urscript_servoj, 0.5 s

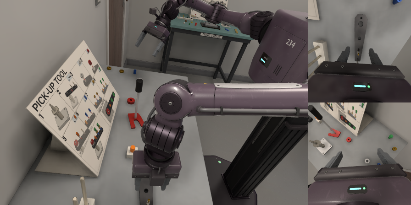R joints 66 71 -52 103 -69 2 -100, 570 -283 209, 48 39 -79, 63 -78 0, 110. L joints 106 37 -126 67 -71 22 -152, 592 330 89, 0 0 -100, -100 4 0, 59. Torso joints 740. Base. Camera 684 591 584, -18 -77 -62, -98 11 14
servoj([1.1518, 1.2395, -0.9070, 1.7952, -1.2017, 0.0399, -1.7381]) # right
rq_move(0) # right
servoj([1.8563, 0.6457, -2.2003, 1.1701, -1.2313, 0.3797, -2.6600]) # left
rq_move(117) # left
set_torso([0.740])
set_base([0.000, 0.000, 0.0000])

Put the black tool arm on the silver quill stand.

servoj([1.1516, 1.2403, -0.9067, 1.7962, -1.2014, 0.0403, -1.7377]) # right
servoj([1.7255, 0.6148, -2.2080, 1.1006, -1.1250, 0.3499, -2.6532]) # left
set_base([0.000, 0.000, 0.0001])
